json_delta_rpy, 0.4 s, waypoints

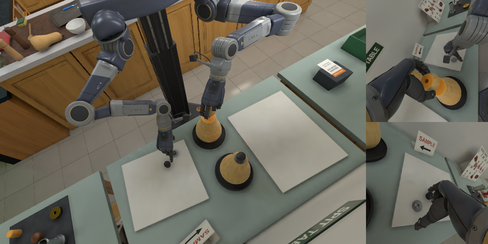R 422 -213 66, 2 -1 -100, 86 -51 2, 70, tips 15 -12 123, 15 102 125, 7 44 74, -10 40 66, -21 39 60. L 418 -3 261, -3 -4 -100, -67 74 -1, 51, tips 15 -13 124, 24 -78 125, 6 -79 125, -10 -42 56, -22 -42 51. Base. Camera 757 -198 866, -48 11 -87, 45 88 -14

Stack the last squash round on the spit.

{"right": {"position": {"x": 0.0, "y": 0.1, "z": 0.0}, "thumb": {"thumb_x": -0.2, "thumb_y": 0.1, "thumb_z": 0.0}, "index": {"index_x": 0.3, "index_y": 3.2, "index_z": -1.1}, "middle": {"middle_x": 0.0, "middle_y": -0.3, "middle_z": 0.6}, "ring": {"ring_x": 0.0, "ring_y": 0.1, "ring_z": -0.4}, "little": {"little_x": 0.2, "little_y": 0.0, "little_z": 0.0}}, "left": {"position": {"x": 0.4, "y": 0.2, "z": -9.4}, "grip": 0.38, "thumb": {"thumb_x": 3.0, "thumb_y": -24.0, "thumb_z": -4.0}, "index": {"index_x": -1.5, "index_y": 11.6, "index_z": -2.0}, "middle": {"middle_x": 0.0, "middle_y": 12.0, "middle_z": -2.0}, "ring": {"ring_x": -0.1, "ring_y": 0.2, "ring_z": 0.3}, "little": {"little_x": 0.5, "little_y": 0.4, "little_z": 0.3}}, "base": {"forward": -0.1, "left": 0.1, "turn_left": 0.0}}
